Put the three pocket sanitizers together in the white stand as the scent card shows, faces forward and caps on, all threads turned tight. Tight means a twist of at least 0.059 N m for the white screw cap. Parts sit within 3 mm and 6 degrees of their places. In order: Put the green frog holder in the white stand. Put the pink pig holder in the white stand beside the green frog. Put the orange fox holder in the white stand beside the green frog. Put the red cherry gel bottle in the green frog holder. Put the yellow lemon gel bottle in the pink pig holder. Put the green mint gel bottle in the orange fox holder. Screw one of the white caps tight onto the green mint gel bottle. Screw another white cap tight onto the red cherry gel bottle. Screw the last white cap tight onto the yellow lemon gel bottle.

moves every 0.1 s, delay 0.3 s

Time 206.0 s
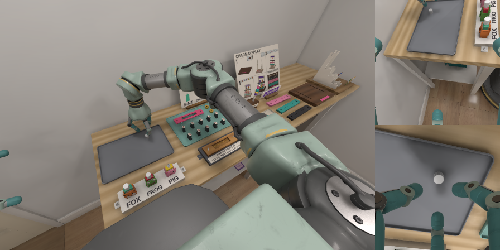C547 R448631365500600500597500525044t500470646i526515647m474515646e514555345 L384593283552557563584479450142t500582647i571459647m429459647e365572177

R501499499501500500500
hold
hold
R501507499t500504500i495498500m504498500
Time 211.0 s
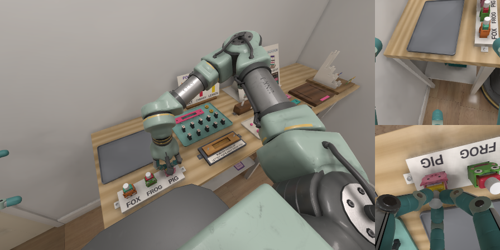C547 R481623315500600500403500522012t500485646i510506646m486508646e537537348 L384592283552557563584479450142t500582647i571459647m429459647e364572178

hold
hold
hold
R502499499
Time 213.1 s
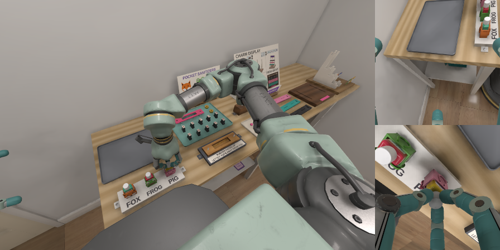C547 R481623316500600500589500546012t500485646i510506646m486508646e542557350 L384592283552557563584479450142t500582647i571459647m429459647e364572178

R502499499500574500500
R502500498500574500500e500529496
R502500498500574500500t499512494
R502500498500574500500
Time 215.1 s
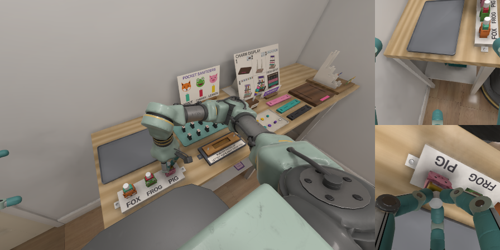C547 R481623315500600500411500455012t500485646i511506646m487508646e541584345 L384592283552557563584479450142t500582647i571459647m429459647e364572178

R502499500500459500500t500497500i502501500m498501500
R501499500500441500500t500496500i504502500m497502500e502467509
R501498500500433500500
R501497501500431500500t500499500i505503500m499501500
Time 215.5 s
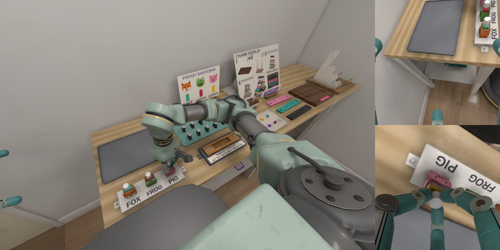C547 R481623315500600500417500445016t500483646i511506647m485509646e542579347 L384593283552557563584479450142t500582647i571459647m429459647e364572178

R502498501500431500500i504503500m499501500
R502498501500430500500t500500501
R501499500500430500500t500499500
R501499500500430500500t500499500
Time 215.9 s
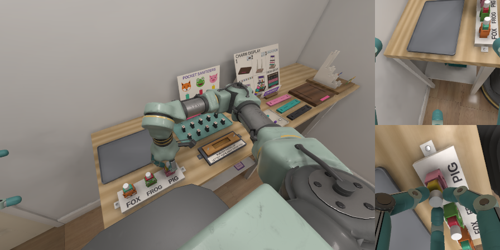C547 R481623315500600500478500402023t500480646i516509647m483510646e542569349 L384592283552557563584479450142t500582647i571459647m429459647e364572178

R501499499500430500500
R501498499500430500500
R501498499499430500500
R501499500499430500500
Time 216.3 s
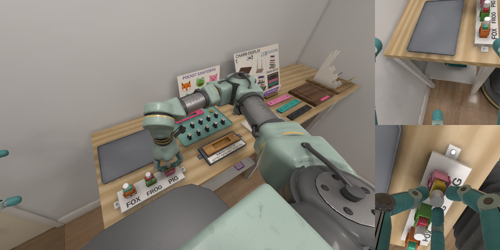C547 R481623315500600500556500417026t500479646i518511647m482511646e542561350 L384592283552557563584479450142t500582647i571459647m429459647e364572178

R502499500500430500500e498486500
R502499500500430501500
R502499499500430501500
R501499500500430500500
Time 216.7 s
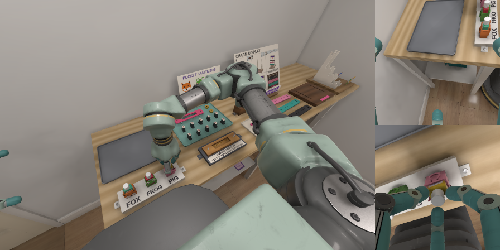C547 R481623315500600500600500494026t500479646i518511647m482511646e541554350 L384592283552557563584479450142t500582647i571459647m429459647e364572178

R501499500500430500500
R501499500500430500500
R501499499500431500500
R501499499500446500500
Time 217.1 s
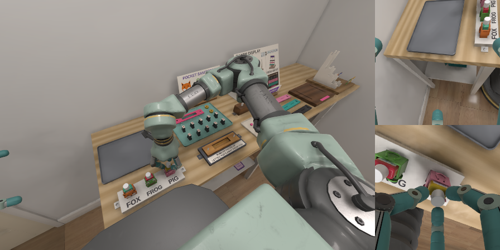C547 R481623315500600500573500568026t500479646i518511647m482511646e540548350 L384593283552557563584479450142t500582647i571459647m429459647e364572178

R502498499500468500500
hold
R502499500
hold
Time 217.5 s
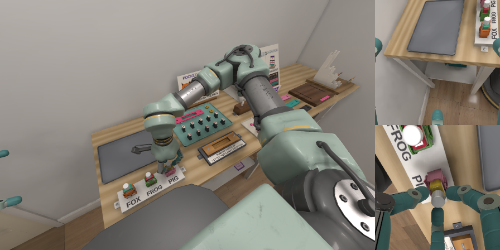C547 R481623315500600500519500598026t500479646i518511647m482511646e539543349 L384593283552557563584479450142t500582647i571459647m429459647e364572178

hold
Rt500505500i496497500m503498500
R501499499500502500500
R501499499500504500500i496497500m503498500
R501499500500510500500t500505500i495497500m504498500
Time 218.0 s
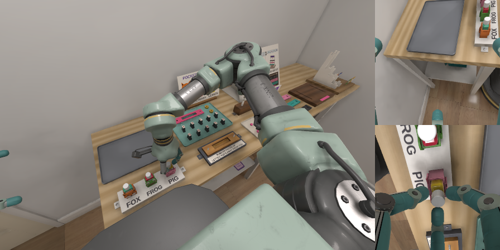C547 R481623315500600500513500599026t500479646i518511647m482511646e539543349 L384593283552557563584479450142t500582647i571459647m429459647e364572178

R501500500500528500500t500504500i495497500
R501500500500548500500t500505500i497499500m504498500
R502501499500563500500t500502499i496498498m503498499
R502501500500568500500t500507496i489495493m508494495
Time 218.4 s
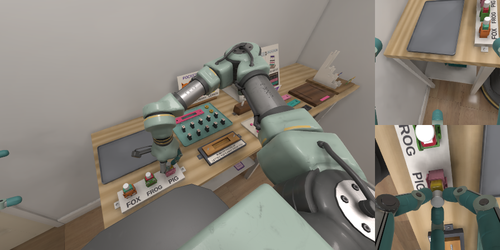C547 R481623315500600500520500598016t500485647i513508647m486509646e539544349 L384593283552557563584479450142t500582647i571459647m429459647e364572178

R502501499500569500500t500511493i483491489m514490491
R501501500500570500500t500513493i482491489m515490490
R501500500500570500500t500512494i484492491
R501500500500570500500m514491491
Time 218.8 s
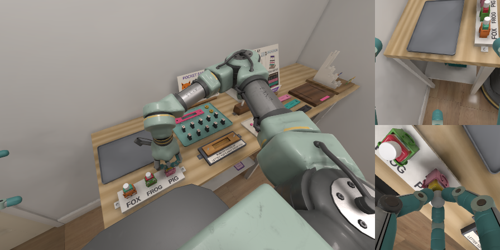C547 R481623315500600500578500563013t500486646i512506647m487508646e541550350 L384593283552557563584479450142t500582647i571459647m429459647e364572178

R502499499501569500500
R502499499501569500500
R501499499500569500500
R501500499500570500500
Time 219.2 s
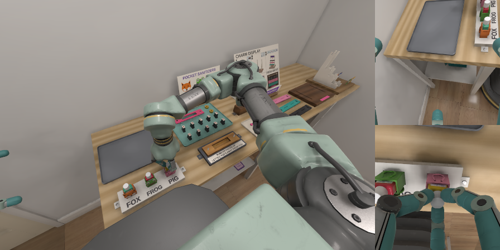C547 R481623316500600499599500486012t500486646i512506646m487508646e542558350 L384593283552557563584479450142t500582647i571459647m429459647e364572178

R501500500500570500500
R501500500500570500500
R501499500500569500500
R501499499500569500500
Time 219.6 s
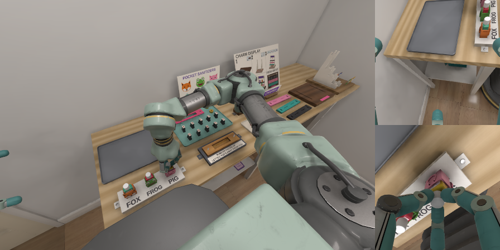C547 R481624315500600500559500419012t500486646i512506646m487508646e542565349 L384593283552557563584479450142t500582647i571459647m429459647e364572178

R501500499500569500500
R501500499500570500500
R502500500500570500500e499519495
R502500500500566500500
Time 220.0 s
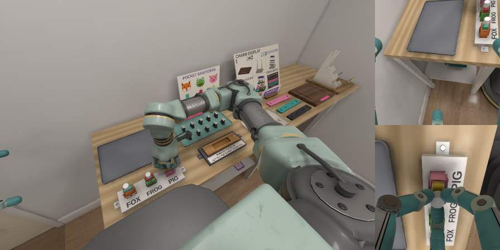C547 R481624315500600500482500402012t500486646i512506646m487508646e543573348 L384593283552557563584479450142t500582647i571459647m429459647e364572178

R502499500500547500500
R501499499500525500500
hold
Rt500508496i488495494m509493495
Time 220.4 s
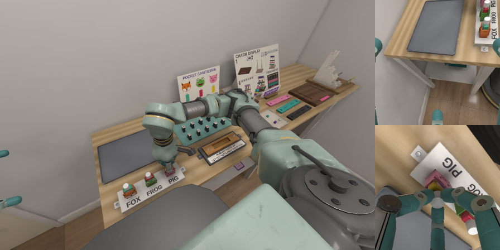C547 R481624315500600500418500443012t500486646i512506646m487508646e542579347 L384593283552557563584479450142t500582647i571459647m429459647e364572178

hold
hold
R501499500500498500500t500504498i494497497m505497497
R501499500500493500500t500501500i500499500m501500500
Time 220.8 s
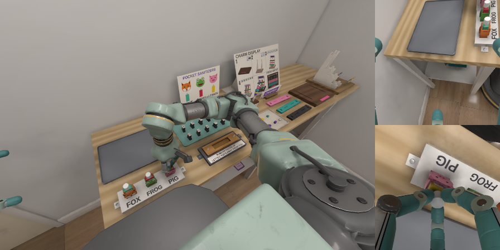C547 R481624315500600500411500455012t500486646i512506646m487508646e542580346 L384593283552557563584479450142t500582647i571459647m429459647e364572178

R501499500500474500500t500499500i501500500m499501500
R502499500500453500500t500497500i502501500m498501500
R502499500500438501500t500496500i503502500m497502500
R502498500500432501500i503502500
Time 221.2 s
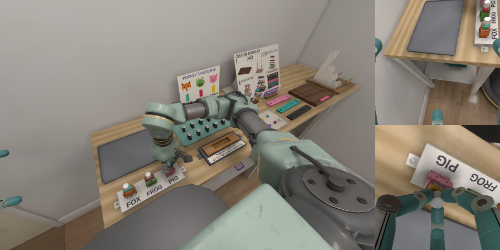C547 R481624315500600500413500451014t500485646i513507647m486508646e542579347 L384593283552557563584479450142t500582647i571459647m429459647e364572178

R501498499500431501500
R501497499500430500500t500498500i503501500
R501498499500430500500i502501500
R501498500500430500500t500498500m499500500
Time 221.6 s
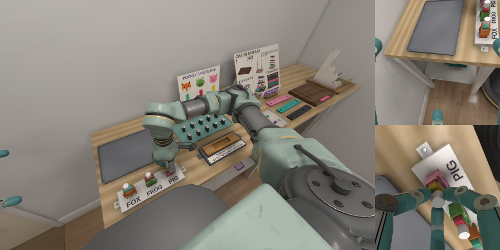C547 R481624315500600500473500404022t500481646i516509647m483510646e543571348 L384593283552557563584479450142t500582647i571459647m429459647e364572178

R501499500500430500500i501501500
R501499500500430501500
R501499500500430501500
R502499499500430500500
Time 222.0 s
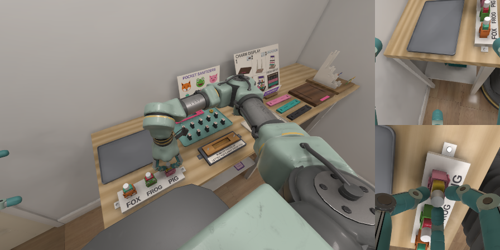C547 R481623315500600500552500415025t500479646i518510647m483510646e542563350 L384593283552557563584479450142t500582647i571459647m429459647e364572178

R502499499500430500500
R501499499500430500500
R501498500500430501500
R501498500500430501500
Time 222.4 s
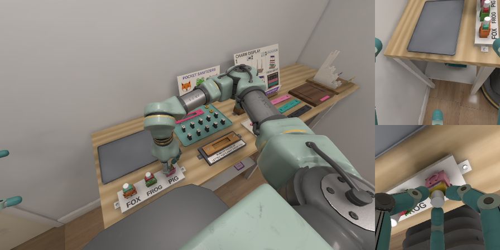C547 R481623315500600500595500470025t500479646i518510647m482510646e541555350 L384593283552557563584479450142t500582647i571459647m429459647e364572178

R502499500500430500500
R502499500500430500500
R501499500500430500500
R501499500500433500500
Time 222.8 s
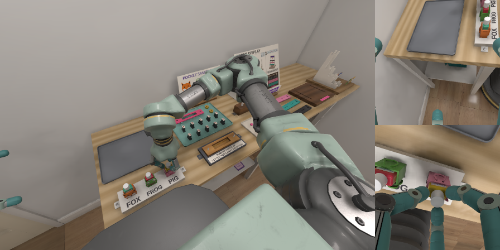C547 R481623315500600500587500549026t500479646i518510647m482510646e540548350 L384593283552557563584479450142t500582647i571459647m429459647e364572178

R501499499500452500500
hold
hold
hold
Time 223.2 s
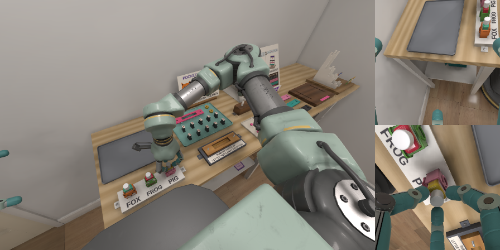C547 R481623315500600500520500598026t500479646i518510647m482510646e538542349 L384593283552557563584479450142t500582647i571459647m429459647e364572178

hold
Rt500504500i496498500m503498500
R501499500500501500500t500505500i495498500m504498500
R501499500500504500500i495498500
R502500500500511500500t500505500i495497500m504498500
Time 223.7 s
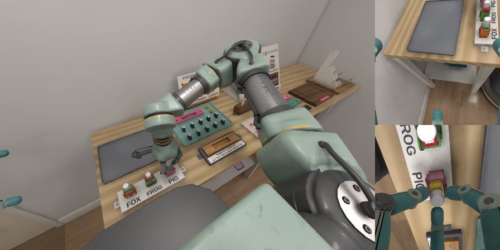C547 R481623315500600500513500599025t500480646i518510647m483510646e538541349 L384593283552557563584479450142t500582647i571459647m429459647e364572178

R502500500500530501500t500505500i495497500m504498500
R502500500500551501500t500500499i499499500m502499500
R502500500500566500500t500505497i492495495m507496496
R501501499500572500500t500511494i484492490m514491491
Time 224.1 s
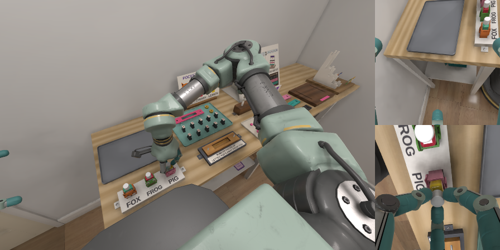C547 R481623315500600500525500597015t500485647i513508648m486508647e539543349 L384593283552557563584479450142t500582647i571459647m429459647e364572178

R501501499500573500500t500517492i479489486m519488487
R501500499500574500500t500516492i480491487
R502499500500574500500m517488488
R502499500500574500500
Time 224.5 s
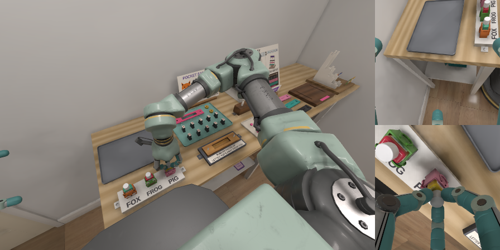C547 R481624316500600500587500550012t500486646i512506646m488508646e540550350 L384593284552557563584479450142t500582647i571459647m429459647e364572178

R501499500500574500500e503520500
R501500499500574500500i481490488
R501499499500574500500
R501499499500574500500
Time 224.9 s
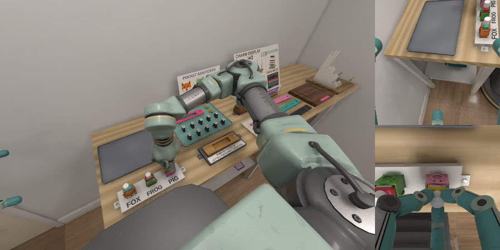C547 R481624316500600500597500477012t500486646i512507646m488507646e542557350 L384593283552557563584479450142t500582647i571459647m429459647e364572178

R502499499500574500500
R502500499500572500500
R502499500500562500500
R501499500500550500500
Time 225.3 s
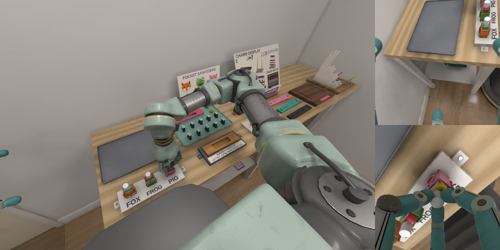C547 R481624315500600500546500411012t500486646i512506646m488507646e543564350 L384592283552557563584479450142t500582647i571459647m429459647e364572178

R501499500500541500500
R501499499500537500500
R501499499500536500500
R501499499500534500500i480492488m516487489
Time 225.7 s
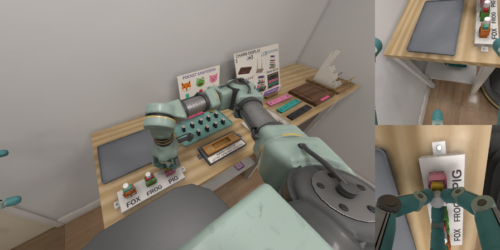C547 R481624316500600500473500404012t500486646i512506646m488507646e543571349 L384592283552557563584479450142t500582647i571459647m429459647e364572178

R501499500500527500500
R501499500500520500500
R501499500500514500500
R501499499500512500500i478493488m514485489
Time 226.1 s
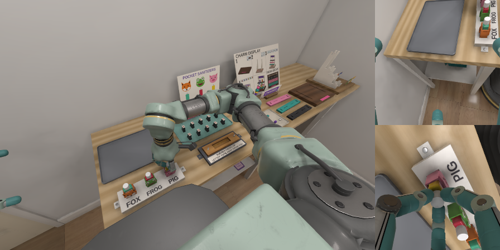C547 R481624315500600500441500419012t500486646i513505646m489508645e543574348 L384592283552557563584479450142t500582647i571459647m429459647e364572178

R501499500500512500500
R501499500500512501500
R501499500500497500500
Ri477495487m513484489
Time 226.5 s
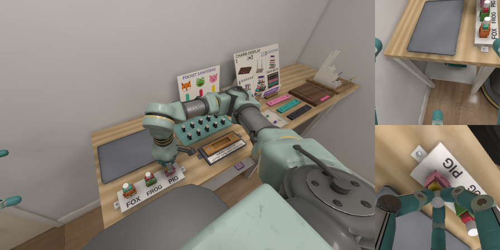C547 R481624315500600500428500431012t500486646i513505646m489508645e542576347 L384592283552557563584479450142t500582647i571459647m429459647e364572178

hold
hold
hold
Rt500508496i488497494m507492495
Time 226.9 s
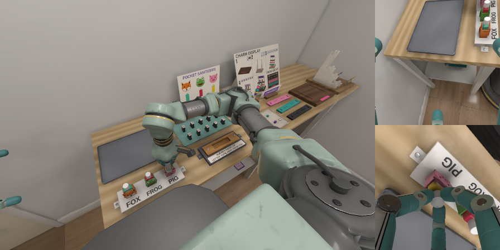C547 R481624315500600500428500431012t500486646i513506646m489508645e542576348 L384592283552557563584479450142t500582647i571459647m429459647e364572178

R502496500500499501500t500499500i500499500m501500500
R502484500500496502500t500498500i501501500m499501500
R504470502500490505500t500497500i502501500m498501500
R506458505500478511500t500497500i502502500m496501500
R509454509500466517500t500492500i507505500m492503500
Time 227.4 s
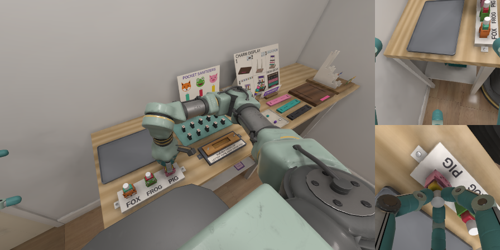C547 R481623316500600500430500429015t500484646i515506647m488509646e543575348 L384592284552557563584479450142t500582647i571459647m429459647e364572178

R513456513502457521500t500484501i514509500m485507501
R516460518504454523500t500478500i520513500m479511501
R518465522508454524500t500481500i517511500m482509501
R519470525511454525500m488506500
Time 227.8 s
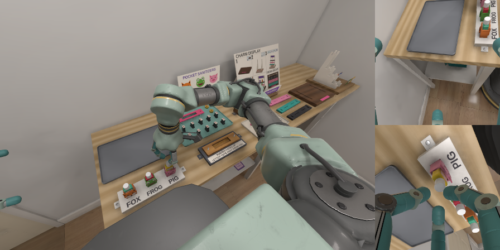C545 R484608321484599497458491410030t500476647i520510647m481512646e555567352 L386592285552557564584479450142t500582647i571459647m429459647e367571179

R521475528514455526500
R523479532517457526500
R525484534520459527500
R525488535523460527500
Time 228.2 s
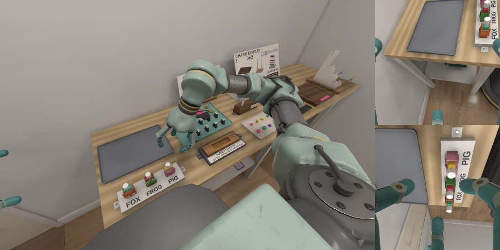C547 R488597327456589492518500402069t500457647i537521647m464521647e578565343 L384592283552557563584479450142t500582647i571459647m429459647e364572178

R525493535525463527500
R524496535526466527500
R524498536526470525500
R525499538526473524500
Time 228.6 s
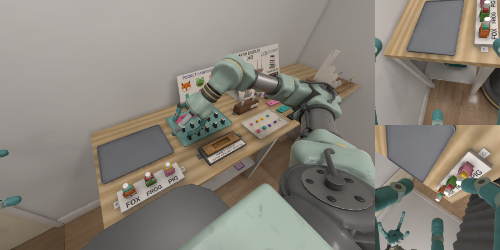C547 R495593337437577488551529419069t500457647i537521647m463521647e599565331 L384592283552557563584479450142t500582647i571459647m429459647e364572178

R524499536522480520500
R522500531515487514500
R515499521509493507500
R508499511
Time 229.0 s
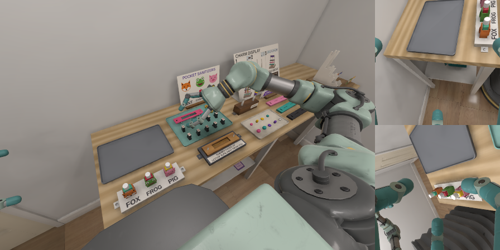C547 R504592352421559485559567454070t500457647i537521647m463521647e608564322 L384592284552557563584479450142t500582647i571459647m429459647e364572178

hold
hold
hold
hold
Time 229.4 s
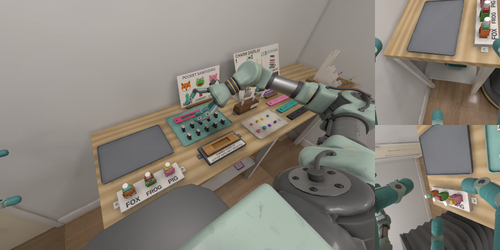C547 R506592356419557485558571460070t500457647i537521647m463521647e609564321 L384592284552557563584479450142t500582647i571459647m429459647e364572178

hold
R500499498
hold
hold
R500499498
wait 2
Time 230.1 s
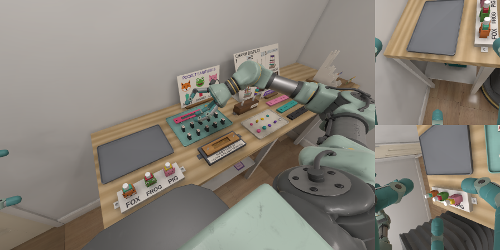C547 R506592356419557485558571460070t500457647i537521647m463521647e609564321 L384592284552557563584479450142t500582647i571459647m429459647e364572178

hold
hold
hold
hold
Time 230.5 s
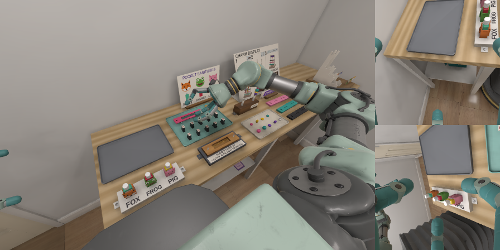C547 R506592355419557485558571460070t500457647i537521647m463521647e609564321 L384592284552557563584479450142t500582647i571459647m429459647e364572178

hold
hold
hold
hold
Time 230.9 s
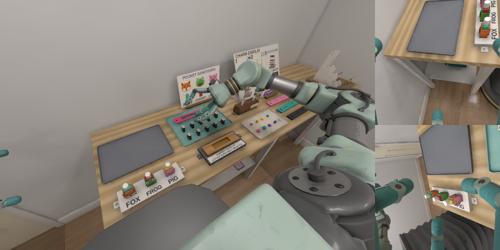C547 R506592355419557485558571460070t500457647i537521647m463521647e609564321 L384592284552557563584479450142t500582647i571459647m429459647e364572178

done
